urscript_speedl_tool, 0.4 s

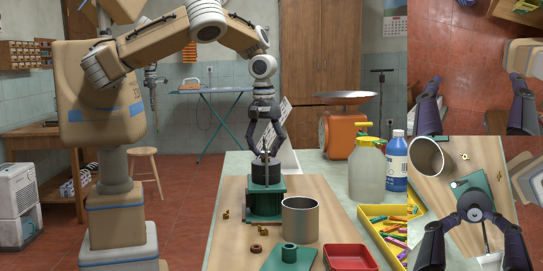R 159 271 1115, 0 100 -1, -87 1 50, 29, tips 0 -24 146, 0 22 146. L -270 239 2062, 0 100 0, 15 0 -99, 126, tips 0 75 146, 0 -74 147. Base. Camera 470, -1 19 98, 100 5 0

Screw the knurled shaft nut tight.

speedl(in_tool([0.000, 0.000, 0.000, 0.00, -0.01, -2.06]), a=5) # right
rq_move(189) # right
set_thumb([0.000, -0.003, 0.000]) # right
set_index([0.000, 0.000, 0.000]) # right
speedl(in_tool([0.000, 0.000, 0.000, 0.00, 0.00, 0.00]), a=5) # left
rq_move(0) # left
set_thumb([0.000, 0.000, 0.000]) # left
set_index([0.000, 0.000, 0.000]) # left
set_base([0.000, 0.000, 0.000])
